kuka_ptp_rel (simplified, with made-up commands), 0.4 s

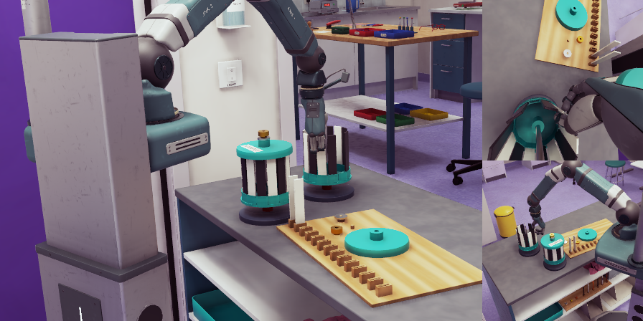R joints -1 53 84 43 155, 660 10 159, 54 26 -80, -72 -35 -60, 0, tips 17 46 121, 22 55 98, 5 59 104. Torso joints 767. Base. Camera -900 -1119 628, 71 65 -25, 66 -75 -6

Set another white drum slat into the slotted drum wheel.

GRIP(9.2)
SET_thumb({thumb_x -0.4, thumb_y -8.3, thumb_z 2.6})
SET_index({index_x 0.1, index_y 1.1, index_z -0.2})
SET_middle({middle_x -0.3, middle_y 1.4, middle_z -0.7})
